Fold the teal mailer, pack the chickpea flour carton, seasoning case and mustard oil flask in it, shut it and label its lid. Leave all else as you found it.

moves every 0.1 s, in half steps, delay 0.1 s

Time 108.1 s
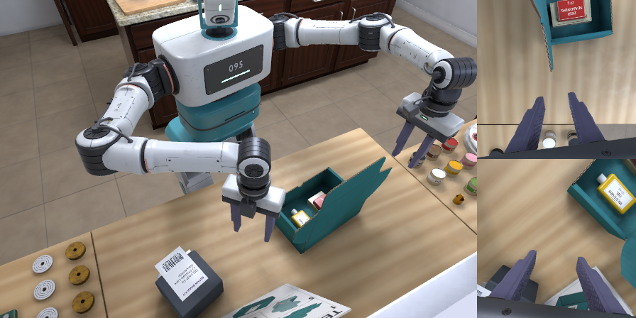C549 R506679344501600496590498456067e432615359 L609663388500600500445500584040e596611460

R541438432504560500500 L490500493
R554444451502552500500 L488498493
R571458486500538500500 L488500493
R564474507498522498500 L492500494
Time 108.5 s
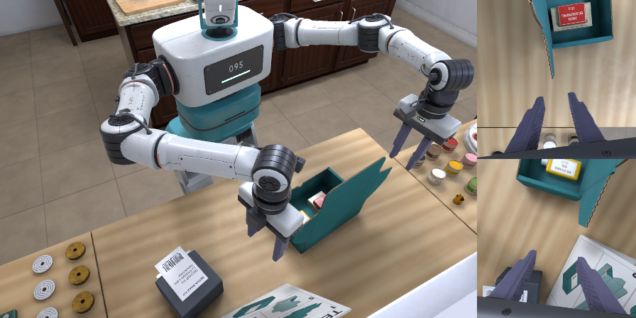C549 R514666331499600500563501422067e447610361 L607663386500600500445500584040e594610459

R534490506
hold
hold
L500500500
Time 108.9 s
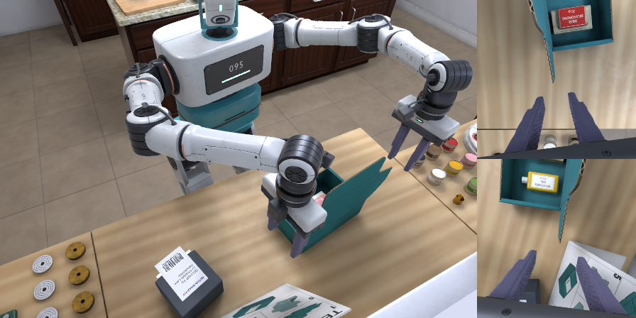C549 R523663331500600500554500416067e456609363 L606663385500600500445500584040e594610458

R512500507500500500465 L488500493500500500492
R531500520 L467500478
R546502530 L452500466
R550502532 L450500464
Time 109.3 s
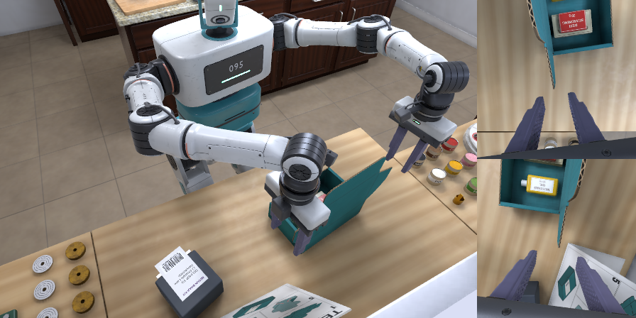C549 R526663333500600499555500416056e458609364 L602663383500600500445500584040e592610456

R548502530502498500500 L454500468
R539500524 L461500474
R527500517500500500500 L473500481
L488500491
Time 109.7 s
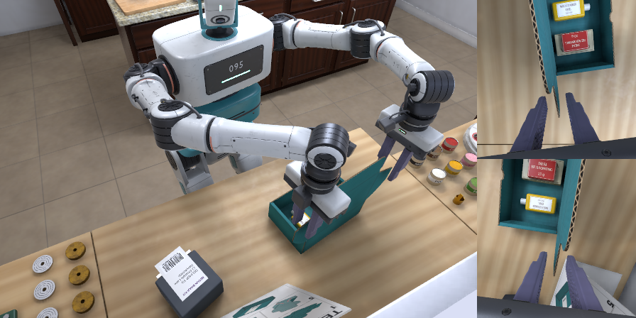C549 R536663340500600501555501417032e468609368 L592663376500600501445500584032e587610450

R502500502
hold
hold
R500500500500500500468 L500500500498500500468
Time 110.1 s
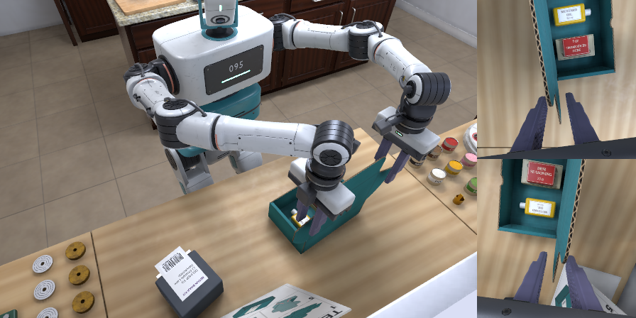C549 R537663341500600500555500416032e469609369 L591663375500600500445500584032e586610449

hold
hold
hold
hold
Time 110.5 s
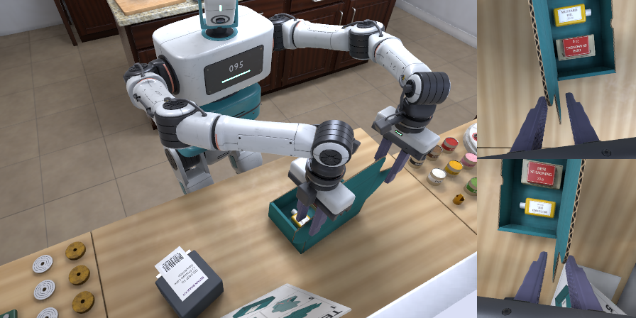C549 R537663341500600500555500416021e469609369 L590663375500600499445500584027e586610449

hold
hold
hold
R500500502500514500500 L498500502500486500500
R496500508500538500500 L494500506500462500500
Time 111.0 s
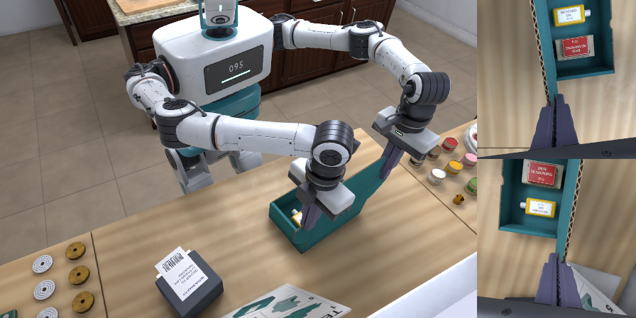C549 R537663341500600500555500416002e469609369 L590663375500600500445500584002e586610449

R497500512500554500500 L491500510500446500500
R497500514500560500500 L489502511500440500500
R497500514500562500500 L488502509500440500500
R499500514500562500500 L486502507500438502500
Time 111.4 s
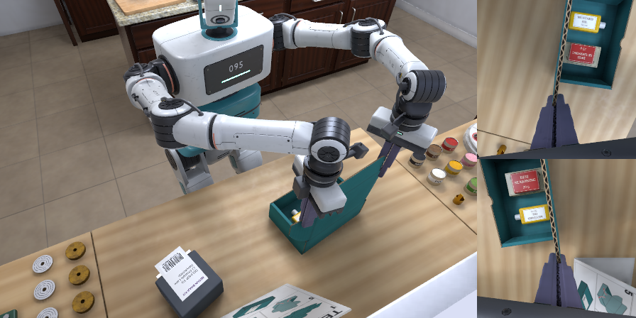C549 R537663343500600500522500403002e467608368 L589663377500600500419500559002e588610451

R501500512500562500500 L486502505500438502500
R501500512500562500500e498488502 L486502503500438502500
R503500512500562500500e500486504 L486502501500438502500
R505500512502562500500 L486502499500440502500
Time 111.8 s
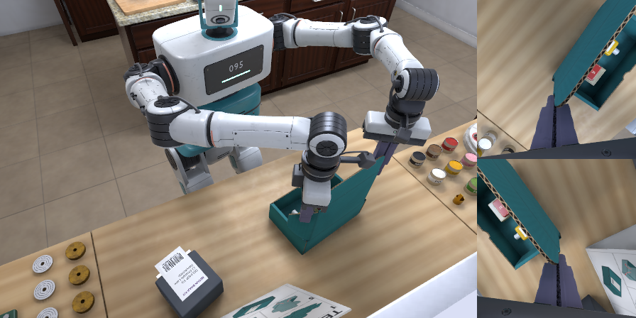C549 R536663346500600500477500403002e465607368 L586663378500600499401500517002e589609453

R507500512500560500500 L486502499500440500500e496490500
R506500510500560500500 L486502497500438500500e494488498
R507500512498560498500 L484502499496440500500
R503502516492558492500 L482504503490444497500
